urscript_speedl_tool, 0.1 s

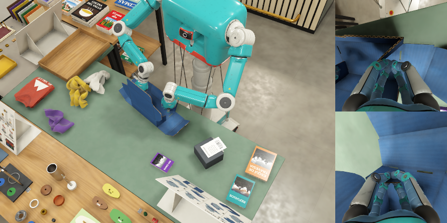R -303 1453 1114, -34 90 -28, 94 31 -15, 0, tips 0 -6 123, 7 0 122, 0 8 123, -8 0 123. L -120 1444 1014, -14 98 15, 99 15 0, 0, tips 0 6 124, 7 0 124, 0 -6 124, -8 0 124. Base. Camera 1501, -7 82 57, 100 8 0

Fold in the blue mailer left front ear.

speedl(in_tool([0.000, 0.000, 0.000, 0.00, 0.00, 0.00]), a=5) # right
rq_move(255) # right
set_thumb([0.000, 0.000, 0.000]) # right
set_index([0.000, 0.000, 0.000]) # right
set_middle([0.000, 0.000, 0.000]) # right
set_ring([0.000, 0.000, 0.000]) # right
speedl(in_tool([0.007, -0.010, -0.004, 0.00, 0.00, 0.00]), a=5) # left
rq_move(255) # left
set_thumb([0.000, 0.000, 0.000]) # left
set_index([0.000, 0.000, 0.000]) # left
set_middle([0.000, 0.000, 0.000]) # left
set_ring([0.000, 0.000, 0.000]) # left
set_base([0.000, 0.000, 0.00])
